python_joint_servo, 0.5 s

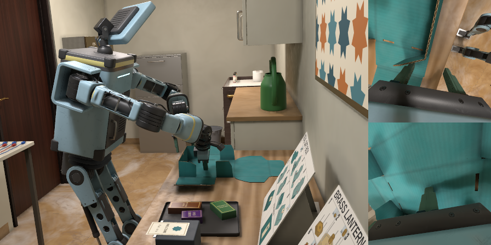R joints 84 18 -101 77 87 -50 56, 480 -6 15, 0 37 -93, 2 -93 -37, 0. L joints 69 48 -85 122 55 -78 -13, 354 174 51, 11 -9 -99, -99 -3 -11, 72. Torso joints 495. Base. Camera 725 -1728 612, -19 96 -21, 98 18 -6
right.servo_j([1.457, 0.308, -1.771, 1.337, 1.525, -0.878, 0.976])
right.gripper.move(0.000)
left.servo_j([1.198, 0.837, -1.486, 2.129, 0.957, -1.359, -0.228])
left.gripper.move(0.072)
torso.move(0.495)
base.move(0.000, 0.000, 0.000)

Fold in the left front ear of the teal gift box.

right.servo_j([1.441, 0.294, -1.780, 1.307, 1.518, -0.869, 0.960])
left.servo_j([1.218, 0.634, -1.476, 2.029, 0.940, -1.434, -0.153])
left.gripper.move(0.048)
torso.move(0.494)
